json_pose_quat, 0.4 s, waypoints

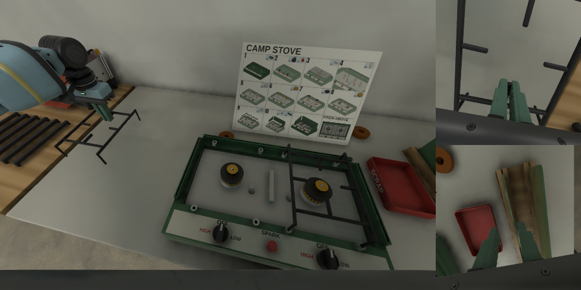R 464 -646 1050, 0 0 -100, -22 -98 0, 28. L 636 381 949, 1 -1 -100, 21 98 -1, 5. Base. Head 0 49. Camera 187 1 1320, 65 0 -76, 0 -100 0
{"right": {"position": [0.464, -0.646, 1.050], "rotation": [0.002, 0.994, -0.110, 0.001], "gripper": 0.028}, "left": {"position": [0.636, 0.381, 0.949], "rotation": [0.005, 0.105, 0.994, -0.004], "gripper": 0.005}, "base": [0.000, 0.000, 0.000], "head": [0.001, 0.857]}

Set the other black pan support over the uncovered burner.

{"right": {"position": [0.463, -0.646, 1.049], "rotation": [0.001, 0.994, -0.110, 0.001]}, "left": {"position": [0.585, 0.260, 1.003], "rotation": [0.002, 0.109, 0.994, -0.008], "gripper": 0.000}, "head": [0.003, 0.856]}
